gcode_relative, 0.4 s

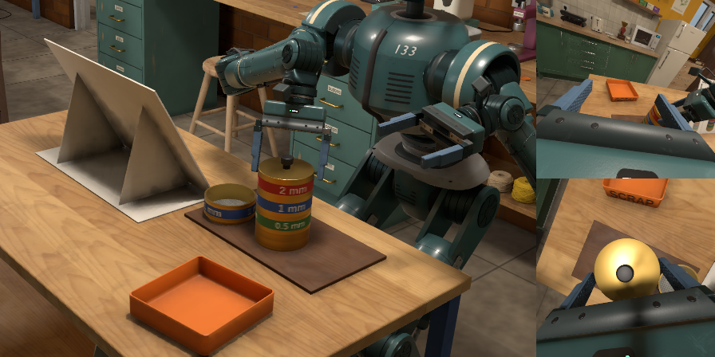R 499 120 150, 33 25 -91, 62 -79 1, 110. L 437 331 258, 96 -22 -14, -21 -97 9, 110. Base. Camera 1450 1095 762, -62 -67 -42, -75 66 5

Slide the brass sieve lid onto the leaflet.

T1 G91 G1 X2.0 Y1.9 Z-15.5
